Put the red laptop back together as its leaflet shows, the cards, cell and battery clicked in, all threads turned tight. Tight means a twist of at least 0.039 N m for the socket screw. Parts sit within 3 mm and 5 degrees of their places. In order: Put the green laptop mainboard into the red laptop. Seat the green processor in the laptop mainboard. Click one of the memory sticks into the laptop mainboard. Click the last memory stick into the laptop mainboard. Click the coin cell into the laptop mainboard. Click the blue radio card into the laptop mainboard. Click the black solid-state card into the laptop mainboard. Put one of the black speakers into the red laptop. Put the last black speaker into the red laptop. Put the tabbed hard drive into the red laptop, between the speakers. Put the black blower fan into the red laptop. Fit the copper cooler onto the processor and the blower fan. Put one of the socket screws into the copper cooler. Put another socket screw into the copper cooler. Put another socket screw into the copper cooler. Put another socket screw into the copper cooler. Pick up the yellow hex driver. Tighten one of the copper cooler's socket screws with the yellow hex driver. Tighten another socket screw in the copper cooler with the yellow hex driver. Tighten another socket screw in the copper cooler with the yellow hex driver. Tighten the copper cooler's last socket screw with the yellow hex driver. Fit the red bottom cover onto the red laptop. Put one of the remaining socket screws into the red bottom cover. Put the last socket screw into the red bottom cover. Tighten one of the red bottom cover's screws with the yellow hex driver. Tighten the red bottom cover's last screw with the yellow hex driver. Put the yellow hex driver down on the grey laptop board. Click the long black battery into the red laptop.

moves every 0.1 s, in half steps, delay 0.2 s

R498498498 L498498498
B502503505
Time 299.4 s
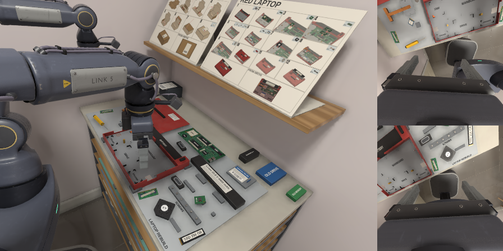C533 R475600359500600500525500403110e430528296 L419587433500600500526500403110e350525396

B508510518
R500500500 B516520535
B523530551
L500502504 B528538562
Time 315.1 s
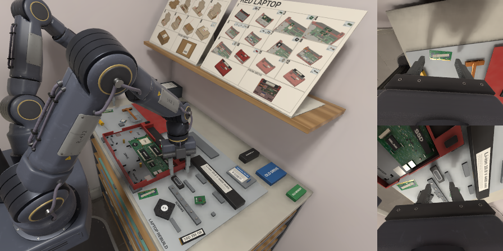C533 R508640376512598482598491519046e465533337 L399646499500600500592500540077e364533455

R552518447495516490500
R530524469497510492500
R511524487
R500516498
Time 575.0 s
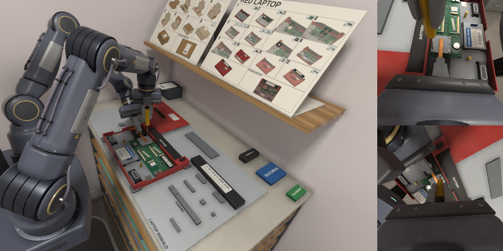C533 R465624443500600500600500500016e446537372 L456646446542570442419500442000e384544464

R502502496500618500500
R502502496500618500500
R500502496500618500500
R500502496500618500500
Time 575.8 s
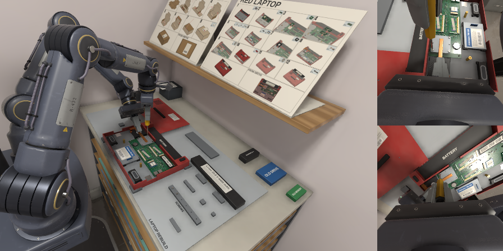C533 R466624442500600500492500400016e432537377 L456646446541570442419500442000e384544464

R498502494500618500500
R498502496500618498500
R498502496498618500500
R498502496498616500500
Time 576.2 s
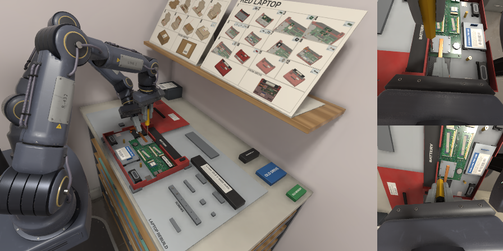C533 R466624442500600501419500441016e425539380 L456646446541570442419500442000e384544464

R498502496500620500500
R498502496500620500500e458522526
R498502496500610500500
R498500498498570498500
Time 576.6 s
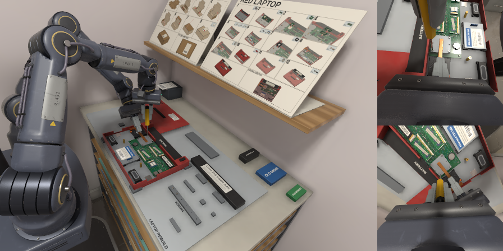C533 R465624442499600501402499520016e417542384 L456646446541570442419500442000e384544464

R498498498498524498500
R500496496500482500500
R502492496500452500500
R502492496500418500500
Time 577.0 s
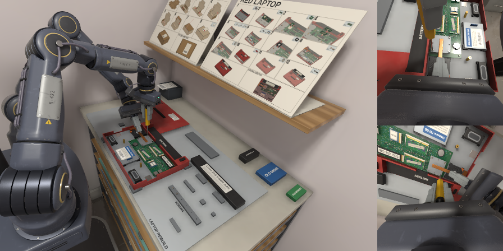C533 R465624442500600500410500543016e414543386 L456646446541570442419500442000e384544464

R502494498500392500500
R500496498500380500500
R500496498500376500500
R500498500500376500500
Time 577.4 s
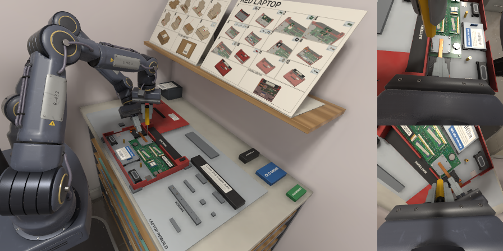C533 R465623442500600500403500474016e421540382 L456646446541570442419500442000e384544464

R502498500500378500500
R502498500500376500500
R500498498500374500500e535496485
R500498500500376500500
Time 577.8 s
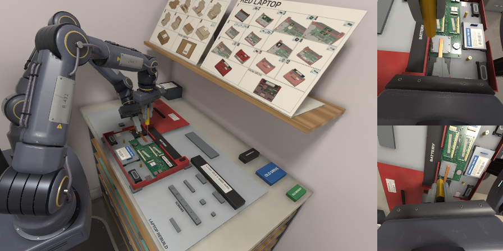C533 R466623442500600500459500409016e429537378 L456646446541570442419500442000e384544464

R500500500500376500500
R500498500500374500500
R498498498500376500500
R498498498500376500500
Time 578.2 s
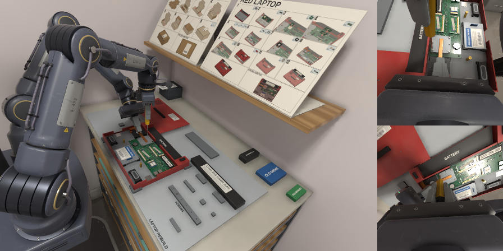C533 R466623442500600500546500411016e437537375 L456646446541570442419500442000e384544464

R498498498500374500500
R498500498500374500500
R498500498500376500500
R498498498500378500500e527504492
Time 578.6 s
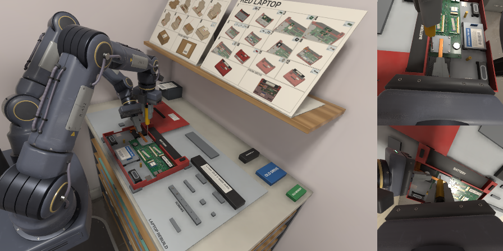C533 R466623443500600500598500481016e445537372 L456646446541570442419500442000e384544464

R498498496500374500500
R498498496500376498500
R498500496500376498500
R498498496500376500500
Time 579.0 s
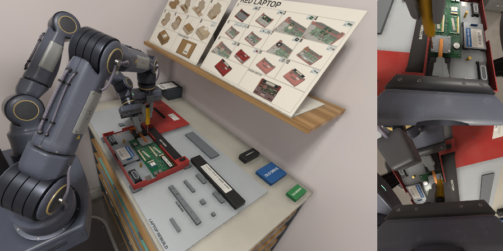C533 R465623442500600500577500564016e451538370 L456646446541570442419500442000e384544464

R498498496500374500500
R500498496500378500500
R500500496500374500500
R500500496500374500500
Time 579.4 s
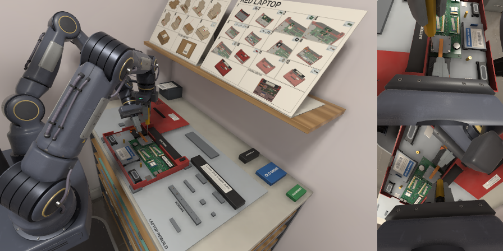C533 R465623442500600500499500600016e458540368 L456646446541570442419500442000e384544464

R500498498500376500500
R500498498500376500500
R502502496500384500500
R500506496500424500500
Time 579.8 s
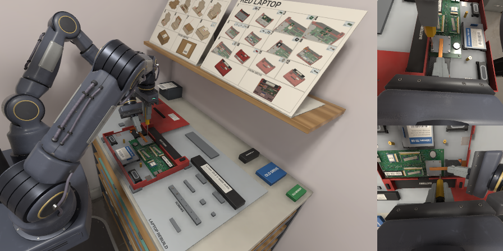C533 R465623442500600500421500562016e464543366 L456646446541570442419500442000e384544464

R500508498
R500506498
R500504498500500500500
hold
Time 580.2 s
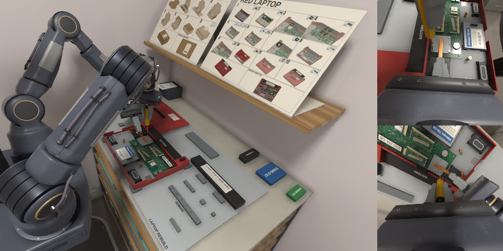C533 R465625442500600500405500532016e467545366 L456646446541570442419500442000e384544464

hold
R500502498500548500500
R498502498500596500500e472484506
R498502498500620500500
R498502498500624500500
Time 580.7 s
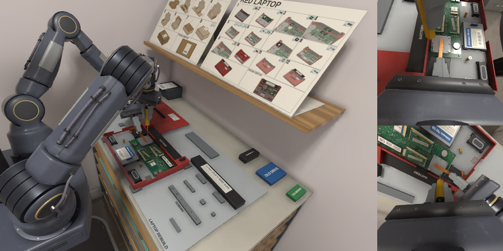C533 R465625442500600500414500551016e465544366 L456646446541570442419500442000e384544464

R498502498500622500500
R500502498500620500500
R500502500500620500500
R500502500500624500500
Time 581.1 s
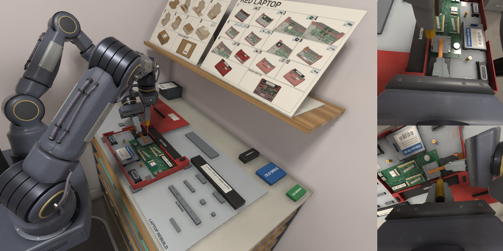C533 R465625442500600500482500598016e458540368 L456646446541570442419500442000e384544464

R500502500500622500500
R500502498500622500500
R502502498500622500500
R502502498500624500500e461494515
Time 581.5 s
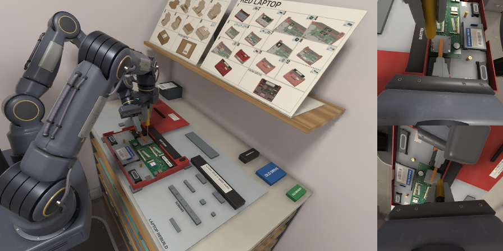C533 R465625442500600500563500577016e452538370 L456646446542570442419500442000e384544464

R502502498500624500500
R502502498500620500500
R502502496500622500500
R502502496500622500500
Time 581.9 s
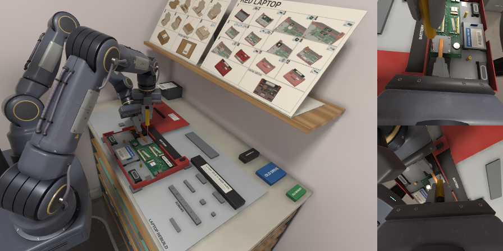C533 R465625443500600500600500502016e445537372 L456646446542570442419500442000e384544464

R502502496500620500500
R502502496498622500500
R500502496498620500500
R500502496500620500500e457504520
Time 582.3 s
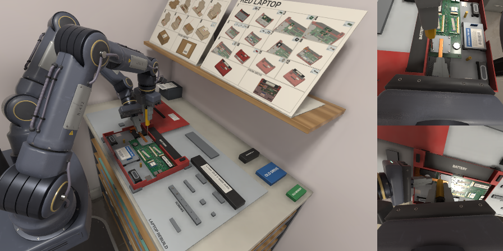C533 R466625442500600501566501425016e438537375 L456646446542570442419500442000e384544464

R499502494500624500500
R499502494500622500500
R500502496500624500500
R498502496498622500500
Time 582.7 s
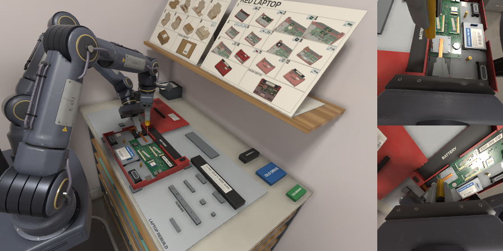C533 R466625442500600501486501401016e430537378 L456646446542570442419500442000e384544464

R498502496498622500500
R498502496500622500500
R498502496500624500500
R498502496498622500500
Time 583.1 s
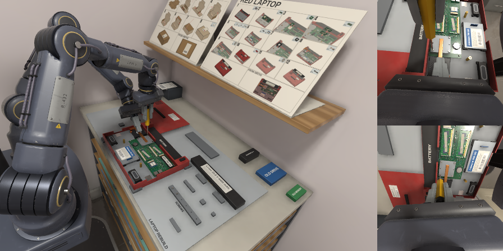C533 R466625442500600500416500445016e423539381 L456646446542570442419500442000e384544464

R498502496498620500500e458524526
R498500496500614500500
R498500496500576498500
R498498498498526498500
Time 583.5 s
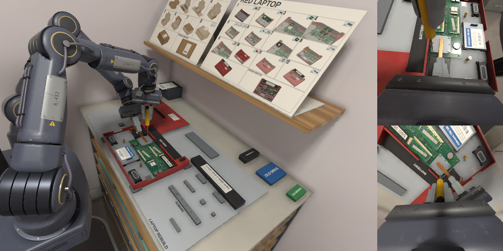C533 R465625442499600501404499528016e415543385 L456646446541570442419500442000e384544464

R500496498498484500500
R502492496498452500500
R502492496500418500500
R502492496500390500500
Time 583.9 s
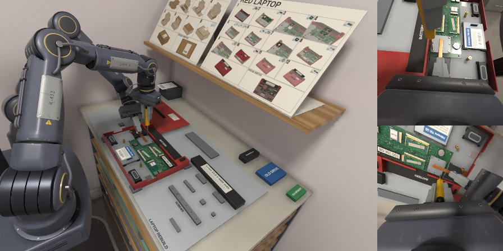C533 R465624442500600500408500540016e415543385 L456646446541570442419500442000e384544464

R500496498500380500500
R502498500500376500500
R500498500500374500500
R502496500500374500500e535488483
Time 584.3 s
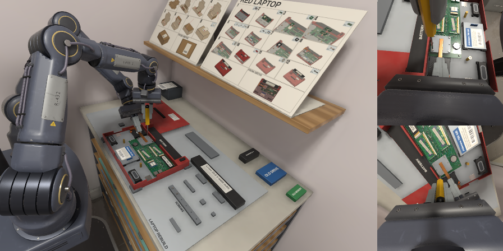C533 R465624442500600500406500465016e423539381 L456646446541570442419500442000e384544464

R500498498500376500500
R500500498500376500500
R500498500500374500500
R500498500500378500500
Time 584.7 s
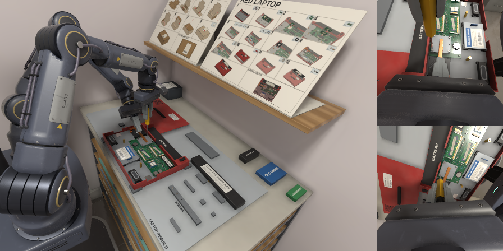C533 R466624442500600500470500405016e430537377 L456646446541570442419500442000e384544464

R498498500500378500500
R498498498500374500500
R498498498500378500500
R498498498500376500500e531504491
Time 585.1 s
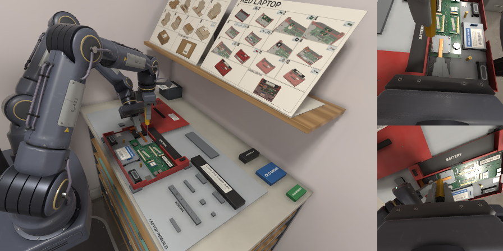C533 R466623442500600500556500417016e439536374 L456646446541570442419500442000e384544464

R498500498498376500500
R498500498500376500500
R498498498500376500500
R498498496500376500500
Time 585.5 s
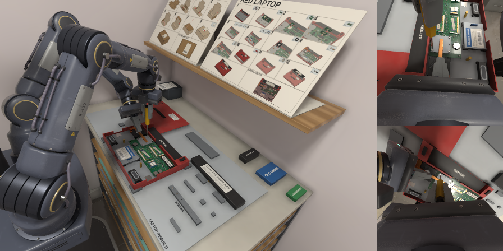C533 R465623442500600500600500491016e446537372 L456646446541570442419500442000e384544464

R498498498500374498500
R498500496500376500500
R498498496500374500500
R500498496500378500500
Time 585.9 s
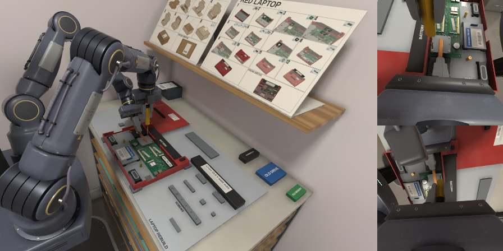C533 R465623442500600500569500572016e453538369 L456646446541570442419500442000e384544464

R500498496500376500500
R500500496500376500500e526510494
R500500496500374500500
R500498498500378500500
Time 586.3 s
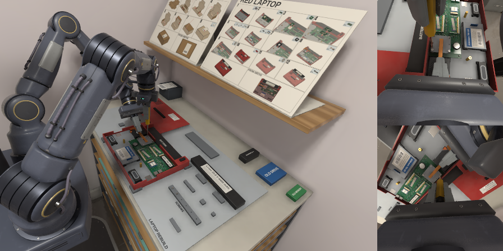C533 R465623442500600500487500599016e459541367 L456646446541570442419500442000e384544464

R502500496500378500500
R502502496500382500500
R500506498500422500500
R498508498
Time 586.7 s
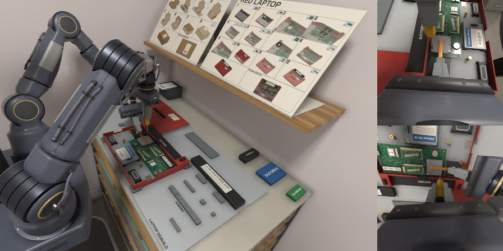C533 R465624442500600500415500553016e465544366 L456646446541570442419500442000e384544464

R498506498
hold
hold
R500502496500500500500
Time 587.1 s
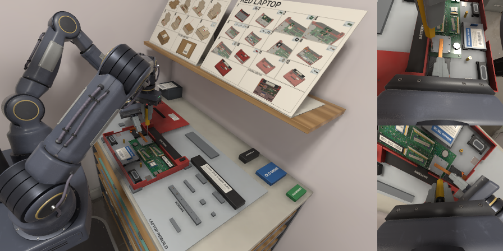C533 R465624442500600500405500532016e466545366 L456646446542570442419500442000e384544464

hold
R500500498
R500498498
R498496498500514500500
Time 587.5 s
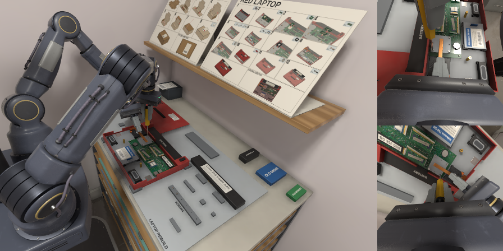C533 R465625442500600500405500532016e466545366 L456646446541570442419500442000e384544464

R498496498500536500500
R498498498500528500500
R500502498500488500500
R500502498500468500500
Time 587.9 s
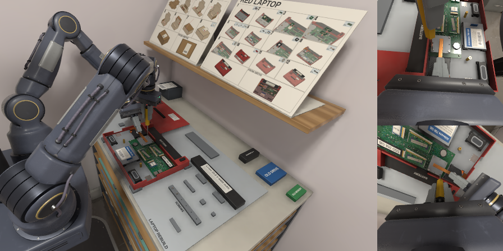C533 R465624442500600500411500546016e465544366 L456646446541570442419500442000e384544464

R500502496500478500500
R500500496500492500500
hold
R500500498
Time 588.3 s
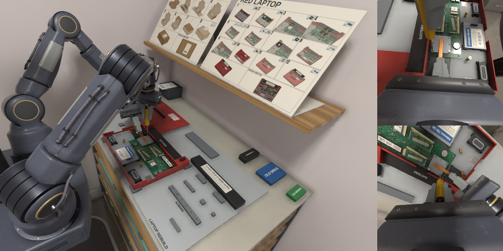C533 R465625442500600500405500533016e466544366 L456646446541570442419500442000e384544464

R500500498500526500500
R498502498500572500500
R498502498500606500500
R498502498500620500500
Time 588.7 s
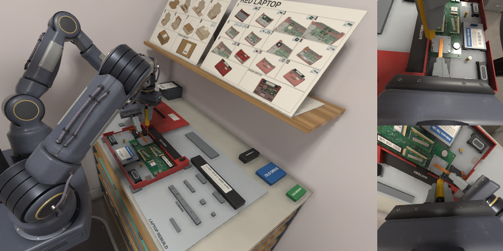C533 R465625442500600500410500544016e465544366 L456646446541570442419500442000e384544464

R498502500500620500500
R498502500500620500500
R500502500500620500500
R500502500500620500500
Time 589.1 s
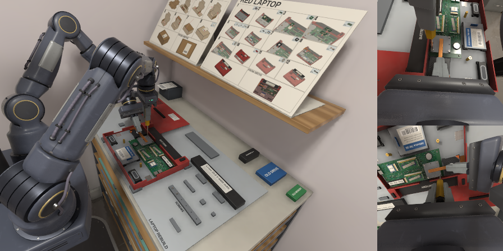C533 R465625442500600500473500596016e459541368 L456646446541570442419500442000e384544464

R500502500500624500500
R500502498500622500500e463490513
R500502498500620500500
R502502498500622500500
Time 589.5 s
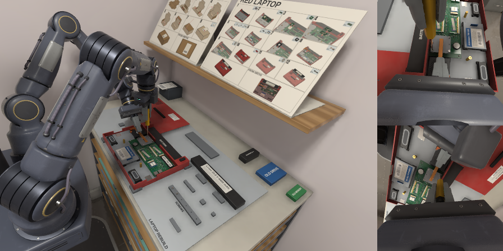C533 R465625442500600500555500583016e452539370 L456646446542570442419500442000e384544464

R502502498500622500500
R502502498500620500500
R502502498500622500500
R502502496500622500500
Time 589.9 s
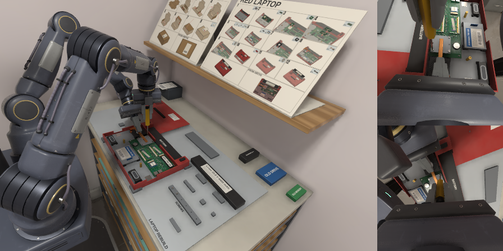C533 R465625443500600500599500513016e446537372 L456646446542570442419500442000e384544464

R502502496500622500500
R500502496500622500500e459500517
R500502496500620500500
R500502496500620500500
